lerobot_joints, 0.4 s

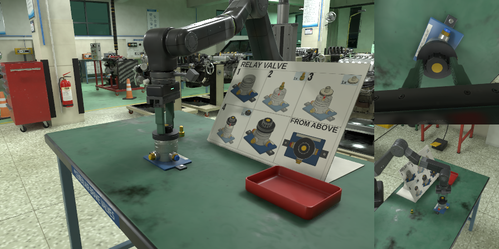R joints 22 50 52 0 78 73, 629 -305 901, 0 0 -100, 100 -10 0, 46. Torso joints 354. Camera 1350 -21 1111, -92 -28 -26, -29 96 -3
{"j1.pos": 22.3, "j2.pos": 50.1, "j3.pos": 51.7, "j4.pos": -0.1, "j5.pos": 78.0, "j6.pos": 73.4, "grip.pos": 42, "t1.pos": 353.5}

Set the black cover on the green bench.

{"j1.pos": 22.4, "j2.pos": 50.4, "j3.pos": 51.1, "j4.pos": 0.0, "j5.pos": 78.6, "j6.pos": 125.0, "grip.pos": 41, "t1.pos": 353.5}
